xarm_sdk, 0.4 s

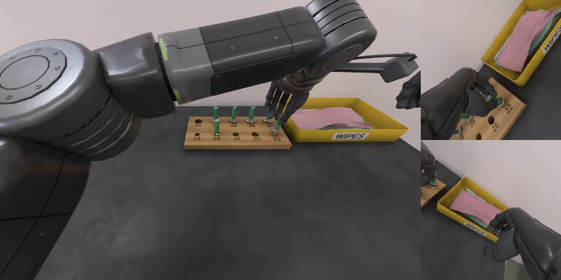R 522 -418 158, 0 0 -100, 100 -5 0, 31, tips 15 24 124, 21 70 125, 4 70 125, -13 71 122, -28 72 109. L 593 -198 85, 5 3 -100, -92 39 -3, 4, tips 15 -37 124, 21 -55 125, 4 -56 126, -13 -50 121, -28 -52 109. Base. Head 0 22. Camera 274 -3 305, 73 0 -68, 0 -100 0
right.set_servo_cartesian([521.6, -418.2, 158.2, 179.9, 0.0, 87.2])
right.set_gripper_position(278)
right.move_thumb(14.8, 23.6, 124.3)
right.move_index(21.1, 69.8, 125.3)
right.move_middle(4.0, 70.2, 125.1)
right.move_ring(-12.9, 70.7, 121.9)
right.move_little(-28.0, 72.1, 109.2)
left.set_servo_cartesian([593.1, -197.9, 85.4, -178.3, 2.7, -112.7])
left.set_gripper_position(36)
left.move_thumb(15.3, -36.9, 124.2)
left.move_index(21.1, -55.4, 124.7)
left.move_middle(4.4, -56.5, 125.8)
left.move_ring(-12.6, -50.0, 121.2)
left.move_little(-27.6, -52.5, 108.7)
base.move(0.0, 0.0, 0.0)
head.move(0.1, 21.8)

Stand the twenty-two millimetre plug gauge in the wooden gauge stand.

right.set_servo_cartesian([521.5, -418.2, 158.3, 179.9, 0.0, 87.2])
right.set_gripper_position(276)
right.move_thumb(14.9, 23.4, 124.3)
right.move_index(21.1, 69.9, 125.2)
right.move_middle(4.1, 69.5, 125.0)
right.move_ring(-12.9, 70.8, 121.9)
right.move_little(-27.9, 72.3, 109.2)
left.set_servo_cartesian([592.9, -197.3, 83.1, -178.3, 2.7, -112.7])
left.set_gripper_position(0)
left.move_thumb(13.4, -45.9, 121.2)
left.move_index(20.8, -53.2, 123.9)
left.move_middle(4.5, -49.4, 122.7)
left.move_ring(-12.6, -49.9, 121.3)
base.move(-0.1, 0.0, 0.0)
head.move(0.0, 21.9)
